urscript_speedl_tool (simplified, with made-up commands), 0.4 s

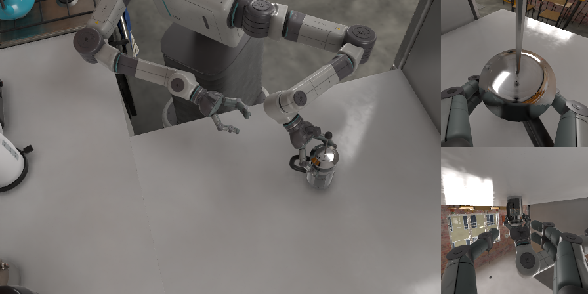R 28 1372 888, 83 24 -50, 51 0 86, 52, tips 0 -35 146, 12 34 147, -12 35 147. L 285 1381 741, 61 62 -50, -64 0 -77, 75, tips 0 49 145, 12 -42 145, -12 -44 144. Camera 1490, -2 87 50, 100 3 0

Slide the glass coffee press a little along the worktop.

right: speedl(in_tool([0.000, 0.000, 0.000, 0.00, 0.00, 0.00]), a=5)
right: rq_move(148)
right: set_thumb([0.000, 0.000, 0.000])
right: set_index([0.000, 0.000, 0.000])
right: set_middle([0.000, 0.000, 0.000])
left: speedl(in_tool([-0.059, 0.019, -0.076, -0.39, 0.01, 0.30]), a=5)
left: rq_move(133)
left: set_thumb([0.000, 0.000, 0.000])
left: set_index([0.000, 0.000, 0.000])
left: set_middle([0.000, 0.000, 0.000])
